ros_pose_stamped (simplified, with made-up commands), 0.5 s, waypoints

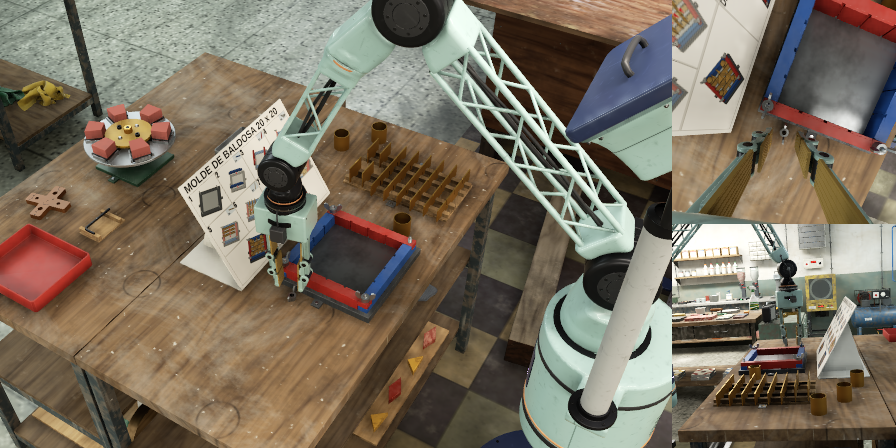R 701 168 73, 0 0 -100, -97 -24 0, 45. Base. Camera -54 1171 1403, 39 -62 -68, -85 -53 0
pose: {position: {x: 0.7007, y: 0.1680, z: 0.0729}, orientation: {x: 0.786, y: -0.618, z: 0.001, w: 0.002}}
gripper: {position: 0.0447}
base: {forward: 0.0000, left: 0.0000, turn_left: 0.000}

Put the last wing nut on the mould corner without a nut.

pose: {position: {x: 0.7004, y: 0.1689, z: 0.0249}, orientation: {x: 0.786, y: -0.618, z: 0.001, w: 0.002}}
base: {forward: 0.0000, left: -0.0001, turn_left: 0.000}
